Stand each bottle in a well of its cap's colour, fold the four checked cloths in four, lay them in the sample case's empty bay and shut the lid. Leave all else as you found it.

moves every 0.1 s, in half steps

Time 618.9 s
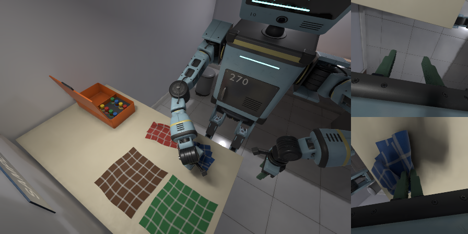C548 R542704351532588534439547436007e514631404 L610679325499600502555499584054e678589314

L448508518518508513500
L438510522522508518500
L435512524524510519500e470524496
L432512525524510519500
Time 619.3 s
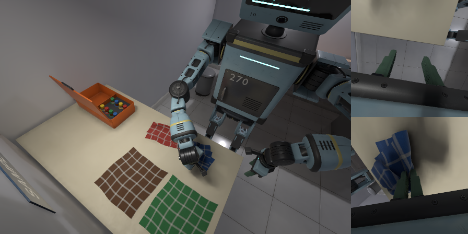C548 R542704351532588534439547436007e514631404 L597682329488598518561493579054e672593313

L429510526526510520500
L432510525527510518500
L433510523525510517500
L432510525524510519500
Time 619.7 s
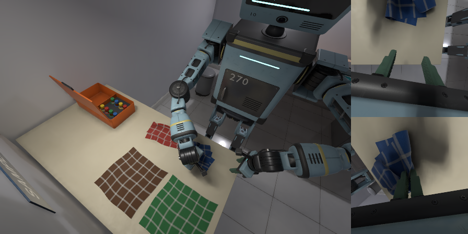C548 R542704351532588534439547436007e514631404 L582684335478590537568487572054e664603313

L435508524524510519500
L441506521522508518500
L449506519520506514500
L460506516514506511500
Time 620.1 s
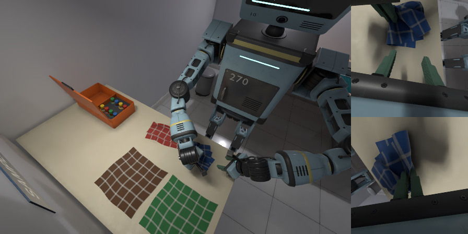C548 R542704351532588534439547436007e514631404 L569685339471579553574484565054e656613315

L471504511511504509500
L483502506508502507500
L494502503
hold
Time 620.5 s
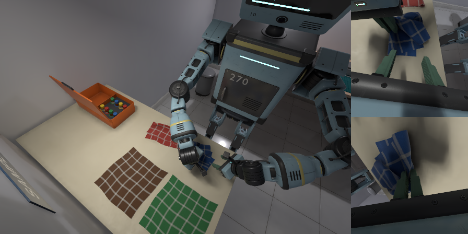C548 R542704351532588534439547436007e514631404 L565686341468575558576484562054e653617316

L500500500
hold
R502498501497500501500 L500496500
R502492504492498502500 L500490500497498501500
R505480508486498504500 L499482502496496500500
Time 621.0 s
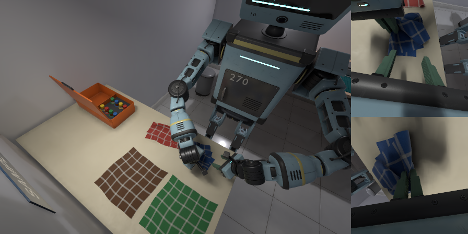C548 R542703351532589532439545435007e512630406 L565685341468575558576485563054e654616316

R507470511479498504500 L499474502495494501500e510470492
R508464514475498504500 L497468501492492502500e511466490
R508460514472498504500e444476544 L497464501493490500500e514466492
R509456512475498504500e452474539 L499464502493490500500
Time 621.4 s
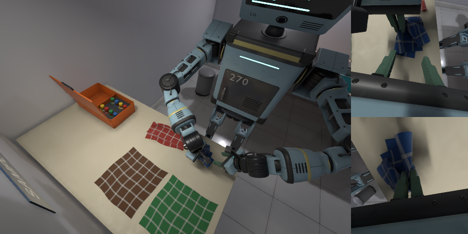C548 R544696354528595516439530427007e500627415 L564679341464578552572488568054e656610314

R508452510477498500500e461476535 L497464501492492502500
R508454510479500499500 L498466503492492502500
R507454509479500499500 L497462501492490502500
R507454509482500499500 L499464502493492500500
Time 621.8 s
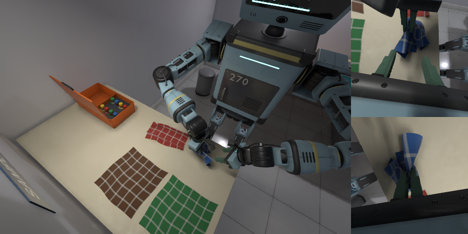C548 R546685356527596500439517423007e493622422 L564671342459580544567494574054e659603313

R506454506484500500500 L499466502495492501500
R502458504484500500500 L497468501494492503500
R502464504487500499500 L498472499495494501500
R503470502491498499500 L499478502496494500500
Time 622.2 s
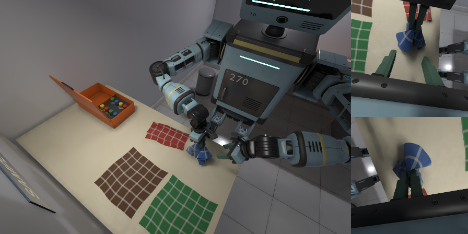C548 R546676357527596488439508421007e488619427 L563664342456581538563498577054e660597313

R502478501494498499500 L499484502497496501500
R502486501 L500490500497498501500
R500494500498500499500
hold
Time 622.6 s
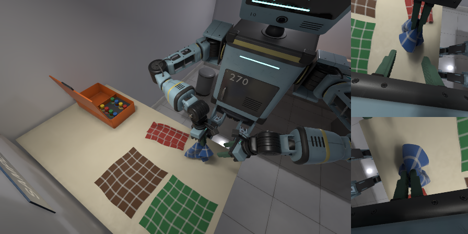C548 R547673357527595486439505421007e487618429 L563661342455582535561500579054e661594313

hold
hold
hold
hold
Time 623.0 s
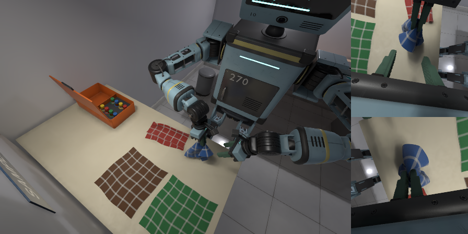C548 R547673357528595485439505421007e487618429 L563661342455582535562500579054e661594313

hold
hold
hold
hold
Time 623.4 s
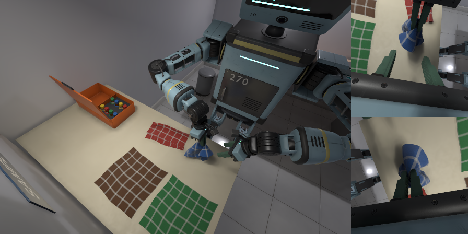C548 R547673357528595485439505421007e487618429 L563661342455582535562500579054e661594313

hold
hold
hold
hold
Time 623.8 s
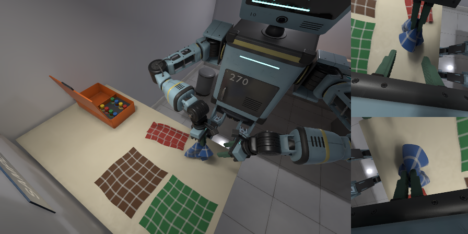C548 R547673357528595486439505421007e487618429 L563661342455582535562500579054e661594313

hold
hold
hold
L496504500502504501500
L493508500506512501506
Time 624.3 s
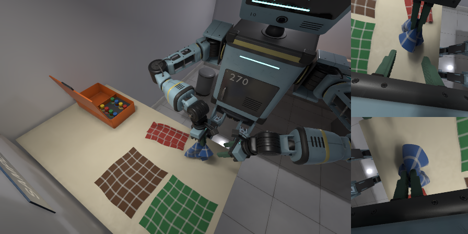C548 R547673357528595485439505421007e487618429 L563662342455582536562500578054e660595313

L490512501509518501500
R500500500 L488514500511522502505
L487516499513526505500
L488518500514528504504
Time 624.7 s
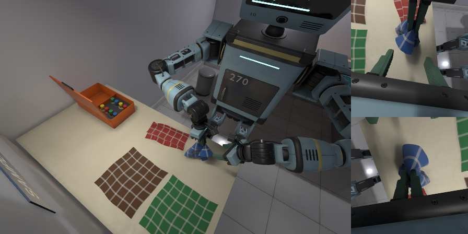C548 R547673357528595486439505421007e487618429 L561664342460579547573495569065e656603313

L488518500514528504500
L486518501514528504504
L486518501514528504500
L487518499511528504504
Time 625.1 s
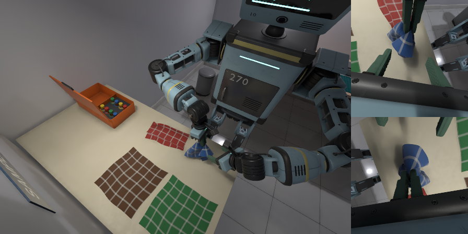C548 R547673357528595486439505421007e487618429 L558669342471570565587491548073e647612316

L488518500511526504500
L488518500512526503504
L489518498512526503500
L489516498512526503503
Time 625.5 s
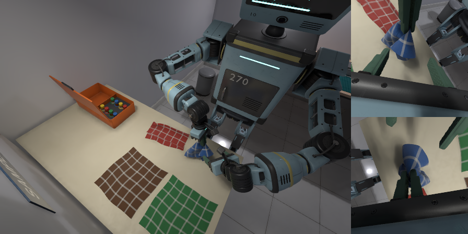C548 R547673357528595486439505421007e487618429 L555672342484563576595490529081e635618321

L491514499512522503500
L493512500510518503500
L494510499506514501500
L497506498504510500500
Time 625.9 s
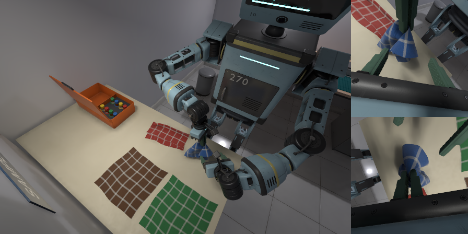C548 R547673357528595486439505421007e487618429 L554675341494557582598490514084e623621328

L498504499
hold
hold
L498506503498500499506
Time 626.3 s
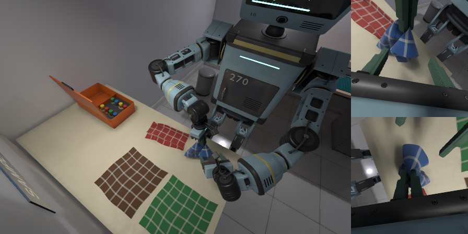C548 R547673357528595485439505421007e487618429 L553675341496556583599490512084e621622330

L495512509500500500512
L491518516
L491522520
L492524525
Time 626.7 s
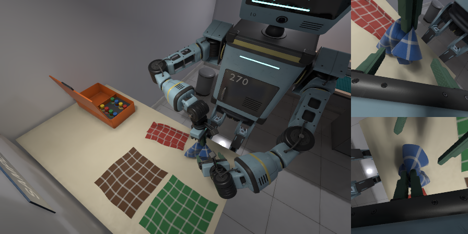C548 R547673357528595486439506421007e487618429 L552680345496556583599490512096e619624331

L495522527
L499516525
L501512522
L502510517
